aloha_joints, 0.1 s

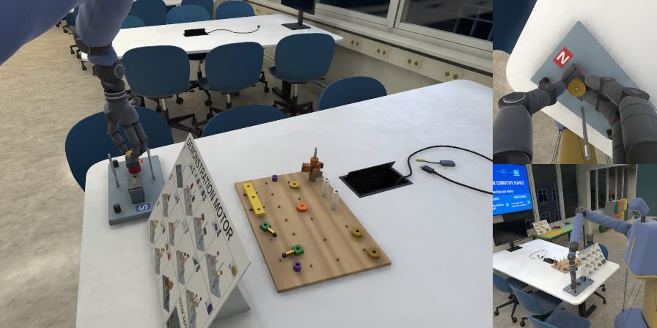R joints 116 5 -130 104 -49 17 -84, 704 74 99, 0 0 -100, 0 -100 0, 30, tips 0 -27 176, 15 25 177, -15 26 178. Torso joints 620. Base. Camera 123 -710 650, 71 42 -56, 51 -86 -1
[2.030, 0.094, -2.260, 1.819, -0.851, 0.292, -1.466, 0.20, 0.000, -0.027, 0.176, 0.015, 0.025, 0.177, -0.015, 0.026, 0.178, 0.620, 0.000, 0.000, 0.000]

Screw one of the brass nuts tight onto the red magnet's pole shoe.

[2.065, 0.070, -2.310, 1.830, -0.783, 0.306, -1.866, 0.20, 0.000, -0.027, 0.176, 0.015, 0.025, 0.177, -0.015, 0.025, 0.178, 0.620, 0.000, 0.000, 0.000]
